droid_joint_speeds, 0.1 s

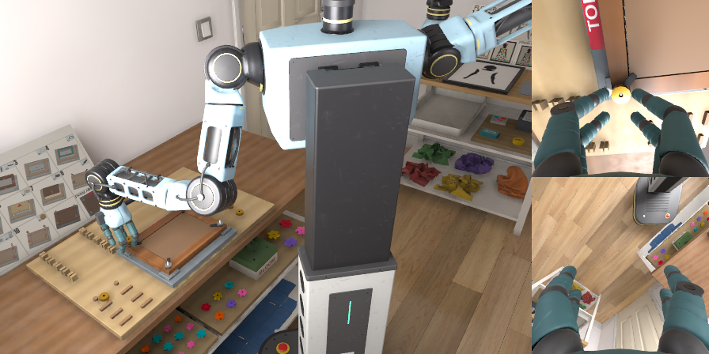R joints 19 115 -13 126 -66 83 118, 341 -369 425, 0 0 -100, 0 100 0, 112, tips 19 -66 131, 19 66 131, -19 66 131, -19 -66 131. L joints -24 8 62 98 25 -92 -20, 123 561 76, 0 0 -100, -78 -62 0, 29, tips 19 23 131, 19 -22 131, -19 -23 131, -19 23 131. Torso joints 831. Base. Camera -881 272 904, 83 -10 -55, -14 -99 -4

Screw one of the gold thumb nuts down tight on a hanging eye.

[0.00, 0.00, 0.00, 0.00, 0.00, 0.00, 0.00, 0.00, 0.000, 0.000, 0.000, 0.000, 0.000, 0.000, 0.000, 0.000, 0.000, 0.000, 0.000, 0.000, 0.49, -0.34, 0.40, 0.13, -0.55, -0.20, 1.69, 0.76, 0.000, -0.025, 0.000, 0.000, 0.019, 0.000, 0.000, 0.013, -0.001, 0.000, -0.018, -0.001, 0.000, 0.000, 0.000, 0.00]
